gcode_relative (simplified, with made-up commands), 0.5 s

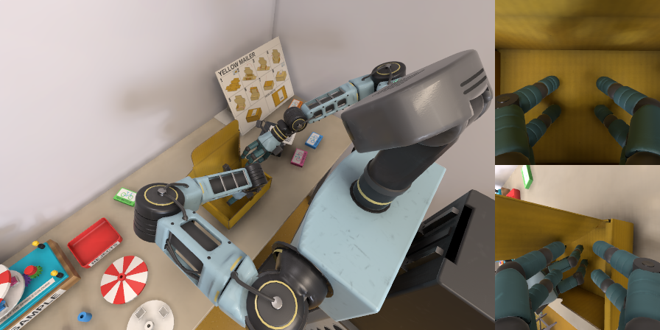R 422 -124 894, 33 66 -68, 0 -71 -70, 28, tips 18 -21 130, 19 24 131, -19 24 131, -19 -26 132. L 409 -18 806, 42 0 -91, 0 -100 0, 38, tips 18 28 131, 19 -27 131, -19 -27 131, -19 28 131. Base. Camera 80 299 1595, 38 -46 -80, -75 -67 3

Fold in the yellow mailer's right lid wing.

T1 G91 G1 X12.9 Y7.1 Z-0.3 A0.3 B-1.4 C-1.3 S35.0
T1 M100 (thumb) 0.1 -2.2 0.2
T1 M100 (ring) 0.0 1.1 -0.2
T2 G91 G1 X0.0 Y0.1 Z0.0 A0.0 B0.0 C0.0 S39.0
T2 M100 (ring) 0.0 -1.1 -0.3
